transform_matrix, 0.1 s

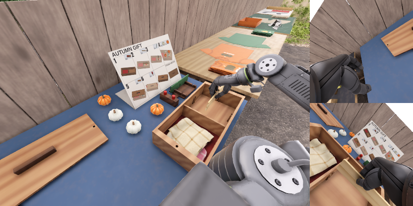R 268 -526 135, 10 3 -99, 96 26 11, 0, tips 12 34 103, 15 47 105, 4 47 105, -11 45 102, -23 45 92. L 281 457 192, 0 0 -100, -92 -40 0, 44, tips 13 -11 105, 17 -67 105, 3 -68 105, -11 -68 102, -24 -70 92. Base. Head -40 43. Camera 113 -54 487, 56 -47 -68, -64 -76 0
right matrix: -0.264 0.959 0.101 0.268 0.965 0.262 0.032 -0.526 0.005 0.106 -0.994 0.135; gripper: 0.000; thumb: 0.012 0.034 0.103; index: 0.015 0.047 0.105; middle: 0.004 0.047 0.105; ring: -0.011 0.045 0.102; little: -0.023 0.045 0.092
left matrix: 0.395 -0.919 0.000 0.281 -0.919 -0.395 0.002 0.457 -0.002 -0.001 -1.000 0.192; gripper: 0.044; thumb: 0.013 -0.011 0.105; index: 0.017 -0.067 0.105; middle: 0.003 -0.068 0.105; ring: -0.011 -0.068 0.102; little: -0.024 -0.070 0.092
base: 0.000 0.000 0.000
head: -0.701 0.749

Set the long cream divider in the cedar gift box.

right matrix: -0.264 0.959 0.102 0.269 0.965 0.262 0.027 -0.522 0.000 0.105 -0.994 0.131; thumb: 0.012 0.050 0.096; index: 0.017 0.035 0.100; middle: 0.004 0.045 0.104; ring: -0.010 0.043 0.101; little: -0.023 0.046 0.092
left matrix: 0.395 -0.919 -0.001 0.281 -0.919 -0.395 0.001 0.457 -0.001 0.001 -1.000 0.192; gripper: 0.045
